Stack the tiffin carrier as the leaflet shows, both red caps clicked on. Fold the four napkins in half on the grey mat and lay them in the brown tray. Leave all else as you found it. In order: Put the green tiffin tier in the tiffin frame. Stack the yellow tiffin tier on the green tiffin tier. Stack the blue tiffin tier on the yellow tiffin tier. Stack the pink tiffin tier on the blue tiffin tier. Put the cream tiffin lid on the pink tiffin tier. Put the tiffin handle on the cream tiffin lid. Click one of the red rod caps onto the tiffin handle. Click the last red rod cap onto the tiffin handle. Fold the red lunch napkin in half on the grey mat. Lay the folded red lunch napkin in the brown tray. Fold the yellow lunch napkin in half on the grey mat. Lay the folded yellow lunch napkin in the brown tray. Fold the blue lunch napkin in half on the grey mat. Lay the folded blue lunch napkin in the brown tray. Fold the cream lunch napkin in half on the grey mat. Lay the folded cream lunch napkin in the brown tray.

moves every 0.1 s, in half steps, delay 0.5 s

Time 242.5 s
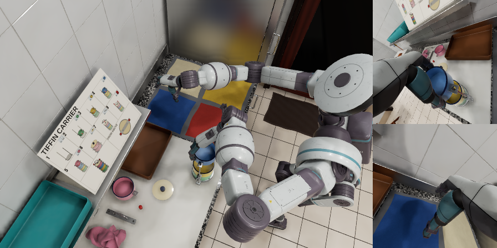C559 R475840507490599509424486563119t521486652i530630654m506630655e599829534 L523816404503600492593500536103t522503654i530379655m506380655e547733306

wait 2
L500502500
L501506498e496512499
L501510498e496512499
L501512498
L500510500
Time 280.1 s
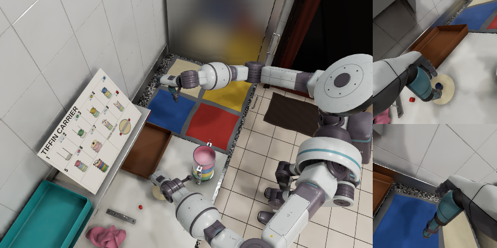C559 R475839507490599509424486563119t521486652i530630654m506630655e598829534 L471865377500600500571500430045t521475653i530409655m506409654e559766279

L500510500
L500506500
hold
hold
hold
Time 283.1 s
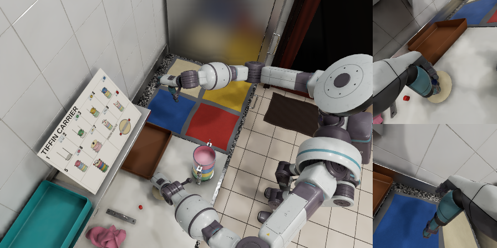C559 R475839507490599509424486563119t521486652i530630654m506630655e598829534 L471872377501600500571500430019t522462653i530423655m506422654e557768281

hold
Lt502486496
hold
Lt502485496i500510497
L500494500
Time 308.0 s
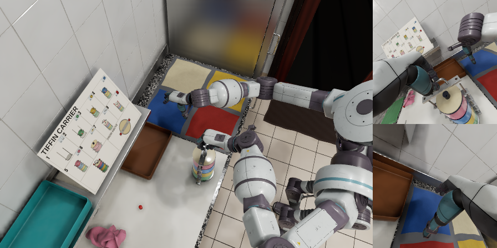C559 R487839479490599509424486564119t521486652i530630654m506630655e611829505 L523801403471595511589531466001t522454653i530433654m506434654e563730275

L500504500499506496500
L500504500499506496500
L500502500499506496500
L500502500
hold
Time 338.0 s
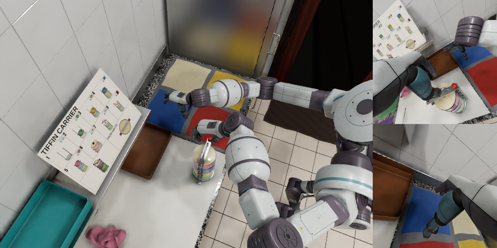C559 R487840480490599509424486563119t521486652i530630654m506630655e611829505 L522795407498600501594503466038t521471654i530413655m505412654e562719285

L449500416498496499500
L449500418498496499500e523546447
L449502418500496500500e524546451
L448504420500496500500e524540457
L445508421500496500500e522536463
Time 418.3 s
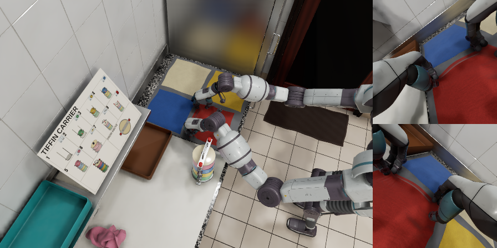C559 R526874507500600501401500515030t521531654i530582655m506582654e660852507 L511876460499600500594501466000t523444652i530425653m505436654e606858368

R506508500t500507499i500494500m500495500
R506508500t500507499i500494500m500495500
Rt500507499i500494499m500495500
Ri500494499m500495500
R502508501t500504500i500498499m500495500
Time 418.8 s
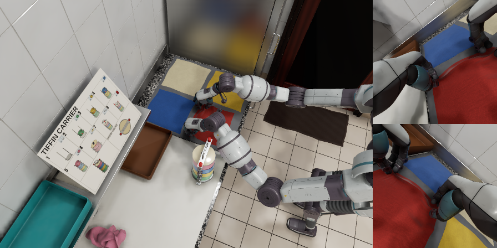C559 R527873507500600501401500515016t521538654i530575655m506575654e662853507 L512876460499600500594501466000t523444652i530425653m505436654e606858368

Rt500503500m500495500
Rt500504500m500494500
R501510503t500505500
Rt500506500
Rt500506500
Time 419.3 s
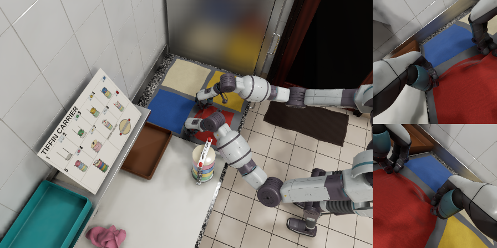C559 R528873506500600501401499515002t521547653i530570655m506567655e663854507 L511876460499600500594501466000t523444652i530425653m505436654e606858368

Rt501511497i500493498m501494498
Rt502519493i499486496m501491496
Rt503527488i499481493m501489494
Rt502527489
hold
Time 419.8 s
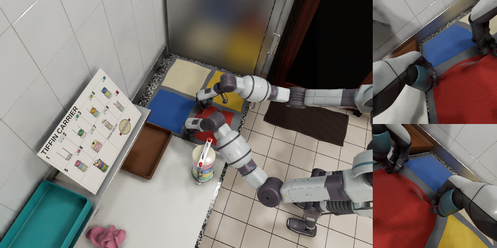C559 R528873506499600501401499515000t521549654i530571655m505564656e663854507 L512876460499600500594501466000t523444652i530425653m505436654e606858368

hold
R500510500
R500504500 L500498500
R502498501499500502500 L503490499501500503500
R504488499501500504500 L505480498502500505500
R510476497502500505500 L510470495502500505500
R515464495504500508500 L517464493504500508500
R519462494504500508500 L524462492504500508500
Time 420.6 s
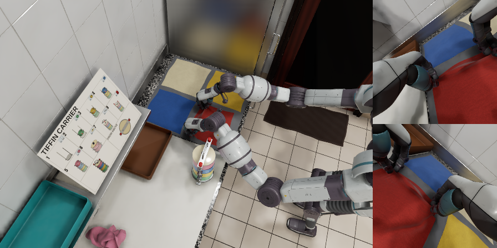C559 R529873506500600501401500515000t522550654i530568655m505561655e663854507 L512876460499600500594501466000t523444652i530425653m505436654e606858368

R524468492504500508500 L530468487504500508500
R527470490504500508500 L533470486504500508500
R531476490504500508500 L535476485504500508500
R534476489504500508500 L539478486504500508500
R536480488502498507500 L541484485502500507500
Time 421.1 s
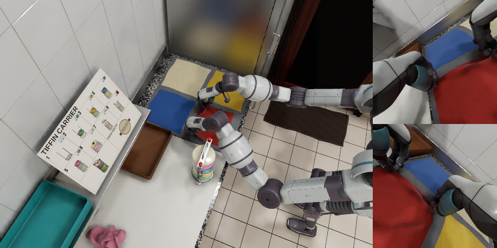C559 R530869506496600502401496515000t522550654i530568655m505561654e665855509 L513871460495600502594505466000t523444652i530425653m505436654e607859365

R539486486502498507500 L542488483502500507500
R540490489504500508500 L543492481502500507500
R541494487504500508500 L544494484504500508500
R541498485504500508500 L544500484504500508500e522520468
R541502485502500507500 L544504484502500507500
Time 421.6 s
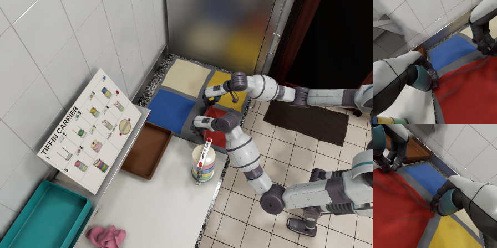C559 R537861504489599505402488515000t522550654i530568655m505561654e671859511 L521863456488599506593514466000t523444652i530425653m505436654e611864360

R541508485504500508500 L543508481502500507500
R539510486504498508500 L544512484504500506500
R539518486504498508500 L542516483504500508500
R538520490504500508500 L541520485504500508500
R534528489504500508500 L537528486503500510500
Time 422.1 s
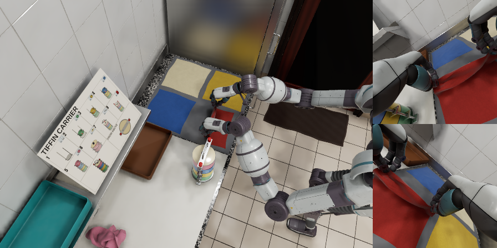C559 R547859501481598508403480514000t522550654i530568655m505561654e681865513 L532861453481598508592521467000t523444652i530425653m505437654e617869352

R529530489503500510500 L532530488503500510500
R522534491505500510500 L525534490503500510500
R517532495504500508500 L517532493504500508500
R510526497502500505500 L510528495504500506500
R504518499502500505500 L507520498502500505500
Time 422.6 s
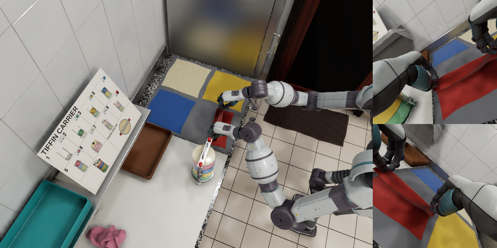C559 R557862497474596511405473513000t522550654i530568655m505561654e693871513 L543864448474596511590528468000t523444652i530425653m505437654e625876344

L503510499
hold
R500500500
hold
hold
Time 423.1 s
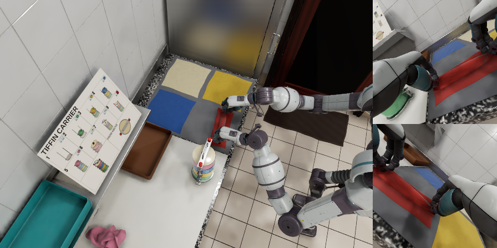C559 R562869496467594514407466512000t522550654i530568655m505561654e704877511 L548871446467593514588536469000t523443652i530425653m505437654e635881337

hold
R497498503 L497498501e495496496
R492496504501500503500 L493496502501500503500e493494495
R485492505 L486494503502500505500
R483492507502500505500 L483494507502502505500
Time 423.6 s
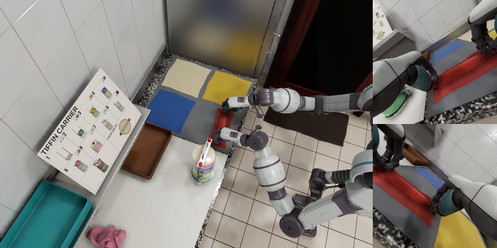C559 R562870496466593514407464512000t522550654i530568655m505561654e706878510 L549872446465593514587537469000t523443652i530425653m505437654e636881336

R478486509502502507500 L478488509502502507500
R476488508503502510500 L475486510502502507500
R474486508503502510500e487496500 L473486510504502508500
R475488510504502508500 L473486510504502508500
R475486510503502510500 L474488508503502510500
R473486510501502509500 L475486510503502510500
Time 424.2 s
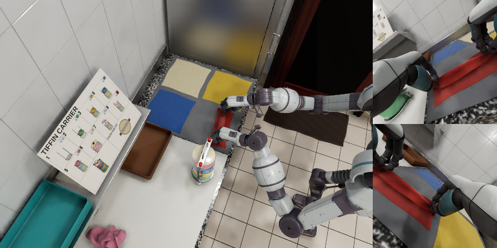C559 R559868497464592515408462511000t522550654i530568655m505561654e704877510 L546871447463592515586540469000t523443652i530425653m505437654e635880336

R473486510501502509500 L474486508503502510500
R473484510503502510500 L473486510503502510500
R476488508505502510500 L474488508503502510500
R478490509504502512500 L478488509504502512500
R488496504505500517500 L488496504505502515500
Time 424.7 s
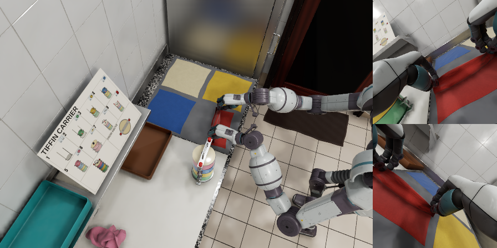C559 R553865499458589518411455512000t522550654i530568655m505561654e701876510 L539868450457589518583546468000t523443652i530425653m505437654e632879337

R500504500508500520500 L500506500508500520500e525514483
R515514495508500520500 L513514494508500520500
R524516492508500518500 L522516491508500518500
R529520489508500518500 L527520489508500518500
R529520489507500517500 L529520489507500517500
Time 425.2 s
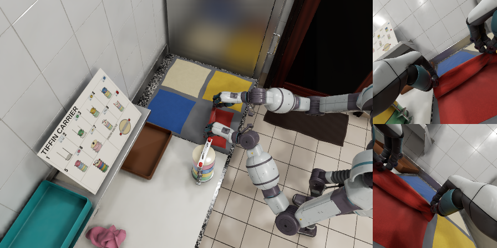C559 R546861501451585521416448512000t522550654i530568655m505561654e698876507 L533864452450584521578554468000t523443652i530425653m505437654e630878338

R527520489505500515500 L529520489505500515500
R529516491505502510500 L527516489505500510500
R529516489504502508500 L527516489504500508500
R529514489504500508500 L527512490504500508500
R527512490504500508500 L527512490502498507500
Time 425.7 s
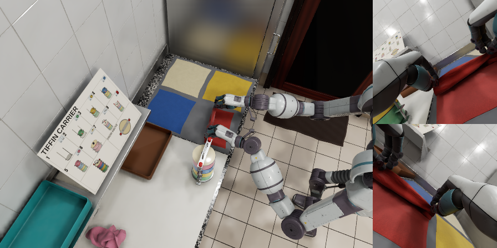C559 R549864501438574526425435508000t522550654i530568655m505561654e708883502 L535867451438574526568567471000t523443652i530425653m505437654e640883334

R524510494502500505500 L524510492502498505500
R517508493 L517508493503500503500
R512506496501500503500e514502497 L510508495501500503500
hold
hold
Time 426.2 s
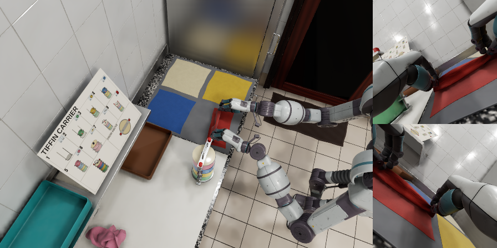C559 R556867498432567529431427506000t522550654i530568655m505561654e719889494 L542870448432567529562574474000t523443652i530425653m505437654e652888331

L500500500
hold
hold
hold
R503498499499500497500t502522491i499487494m501495497 L503498499499500497500t500489495i500505498m501504498
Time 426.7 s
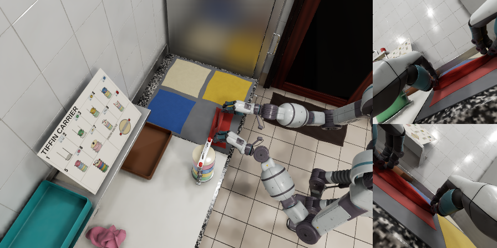C559 R560869497429564529434425505000t522550654i530568655m505561654e724890491 L546872447429564530559576475000t523443652i530425653m505437654e658890330

R507496498498500493500t501507496i500497497m500505499 L508496496498500493500t499502499i500501500m501495500
R513494494496500488500t500490499i500509499m500517501 L513494494495500490500t498517501i500496501m500485501
R518494492493500485500t500484500i500512500m500516500 L520494492493502485500t498521501i500494501m500483500e473486480
R520494492492500482500t499481501i500514501m501518501 L520494492492502482500t498520501i500494501m500486500e466484482
R520496492490500480500t499489501i500507501m500508500 L518496492490500480500t499510501e464484487
R520498490491500478500t500497500m500504500 L520498492491500478500m500498500
R523498489492500476500 L524498492489500477500
R525498490492500476500 L527500489490502475500
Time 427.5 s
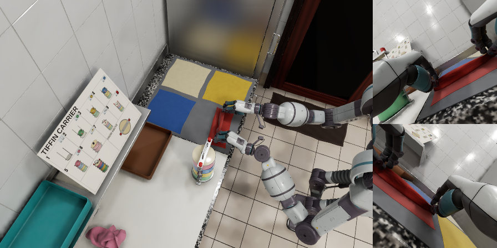C559 R561869496432568529431428506000t522551652i530570653m505566654e724889494 L548872446432568528563574474000t523447652i530425654m506432654e657889329

R526498488489500477500 L527500489490500475500
R525498490489500477500 L525498490489500477500
R522496491489500477500 L524496492489500477500
R522492493491500478500 L522492491491500478500
R520486490490500480500 L520486490492500480500
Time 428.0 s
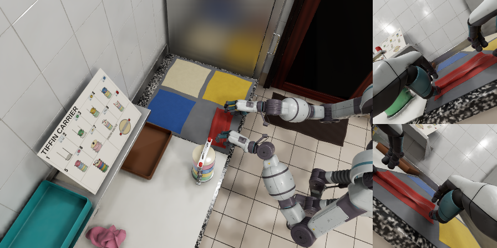C559 R567869494445580523419442511027t521534653i530582655m506582654e721886501 L553871444445580523574560469027t521466654i530419654m506418654e649886326

R518472492493500483500 L518474492493500483500e467486516
R515466493495500485500 L515466493493500485500
R510462495496500488500 L510462495493500489500
R508468496496500488500 L510468497495500490500
R505474498497500490500 L505476498496500492500
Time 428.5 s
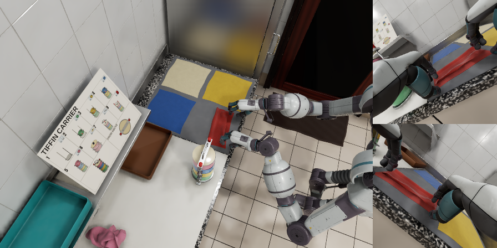C559 R574868491462591516410460515027t522535653i530582655m506582654e716883505 L561871441462591516584541465026t521466654i530419654m506419654e644884328

R504484499496500494500 L503484497496500494500
R503490499 L503490499
hold
L502500501501500498500
hold
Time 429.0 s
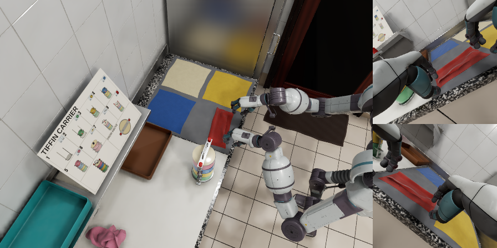C559 R578861489473596512406472517027t522535653i530582655m506582654e708880508 L565864439473596512588529463026t521466654i530419654m506419654e637881333

hold
R499500502501500498500 L495502507499502502500t500496499i500501500
R499500504 L491502514t500493499i500505500m500504500
R499500508 L483502524501506504500
R499500510499498497500 L478502531501508504500t500496500i500505500
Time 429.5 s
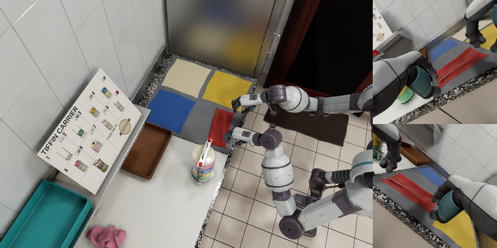C559 R579858489476597510405474518027t522535653i530582655m506582654e706879508 L566861439476597510589526462026t521466654i530419654m506419654e635880334

R498498512 L476502538500510506500t500497500i500505500m500504500
R497498514499498497500 L473502541499510508500i500505500m500504500
R499498515499498497500 L472504543499510508500t500497500i500505500
R499496515 L470502542501510509500t500497500m500504500
R499496515501498498500 L471504545502510507500t500501500i500501500m500499500
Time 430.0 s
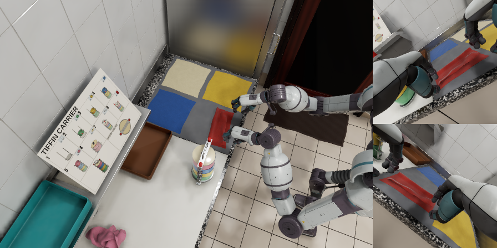C559 R579858489477597510405475518027t522535653i530582655m506582654e705879509 L564862441475596510588527461018t521460653i530422655m506421654e634880336

R500498513499498496500 L469504544501510509500t501497499i500503499m500501500e478486515
R498498512 L469502544499512508500t500500501i500501500e477486511
R497500514499498497500 L470506542499514510500t500499500i500501500m500500501
R498500512499498497500 L471510540501512509500t501493498i500505498m500502499
R500498513499498496500 L471516539502508507500t500499500i500499500m500501500
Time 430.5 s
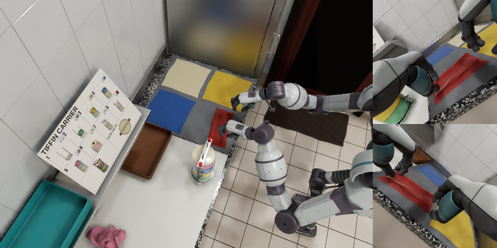C559 R579858492479597509404477516027t522535653i530582655m506582654e705877511 L557862452470595512582532453008t521456653i530429655m506426654e629878341

R500496513 L472522537502506507500i500499500
R499496515499498497500 L473528533501506509500t500496499i500502500m500502500
R498498512499498497500 L480536520502504507500t501488496i499508498m500504499
R498498512 L490536511t501486495i499509497m500504498
R499500508501500498500 L496530505t499505502i500496501m500500501
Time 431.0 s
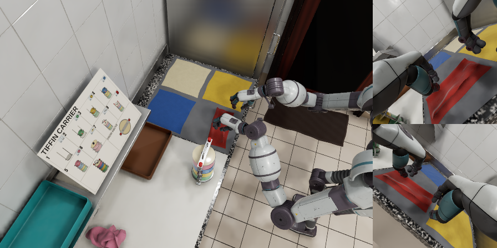C559 R578858496481598508403480514027t522535653i530582655m506582654e704875513 L549864463465593514575537445005t522454653i530432654m506427654e624875345

R501500504 L499522502t500506502
hold
hold
L500500500
hold
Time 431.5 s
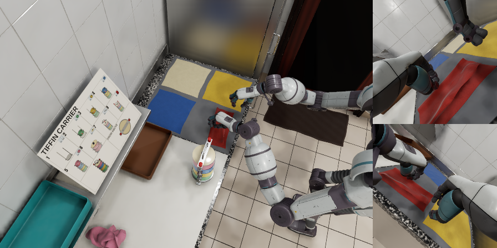C559 R578857499484598507402483513027t522535653i530582655m506582654e703874515 L543871469461591516571541442000t522448651i529434654m506431653e625875348

R499500502
hold
hold
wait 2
L504500499
L508500496
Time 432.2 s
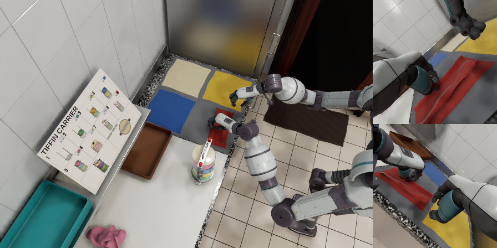C559 R578857499484598508402483513027t522535653i530582655m506582654e703873515 L543874470461590517571541442004t521454653i530430655m506430655e626876347

L513500494
L518500492
L522500491e505502485
L524500492e505502485
L527500490e509504486
L527502490e513508488
L525500490e513508488
